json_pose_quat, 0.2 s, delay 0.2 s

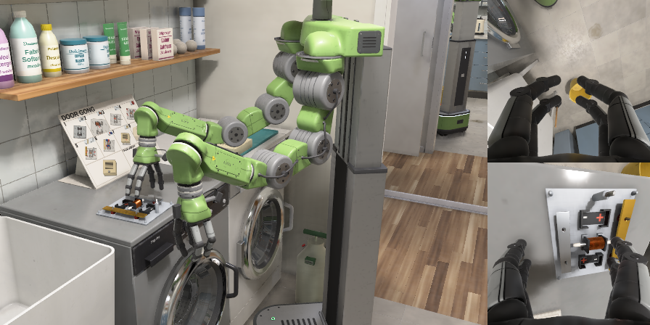R 616 -11 904, 9 17 -98, 48 85 19, 126, tips 18 -73 147, 18 73 147, -18 73 147, -18 -74 147. L 450 514 949, -5 6 -100, -55 83 8, 24, tips 18 20 147, 18 -20 147, -18 -20 146, -18 20 146. Base. Camera 443 1611 1573, -10 -94 -34, -99 10 0
{"right": {"position": [0.616, -0.011, 0.904], "rotation": [0.023, 0.254, 0.963, 0.092], "gripper": 0.126, "thumb": [0.018, -0.073, 0.147], "index": [0.018, 0.073, 0.147], "middle": [-0.018, 0.073, 0.147], "ring": [-0.018, -0.074, 0.147]}, "left": {"position": [0.450, 0.514, 0.949], "rotation": [0.013, 0.289, -0.957, -0.037], "gripper": 0.024, "thumb": [0.018, 0.020, 0.147], "index": [0.018, -0.020, 0.147], "middle": [-0.018, -0.020, 0.146], "ring": [-0.018, 0.020, 0.146]}, "base": [0.000, 0.000, 0.000]}

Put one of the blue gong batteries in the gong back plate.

{"right": {"position": [0.606, -0.041, 0.915], "rotation": [0.010, 0.192, 0.977, 0.091], "gripper": 0.104, "thumb": [0.018, -0.060, 0.147], "index": [0.018, 0.058, 0.146], "middle": [-0.018, 0.060, 0.147], "ring": [-0.018, -0.059, 0.147]}, "left": {"rotation": [0.013, 0.289, -0.957, -0.038], "gripper": 0.023, "middle": [-0.018, -0.020, 0.147], "ring": [-0.018, 0.020, 0.147]}}
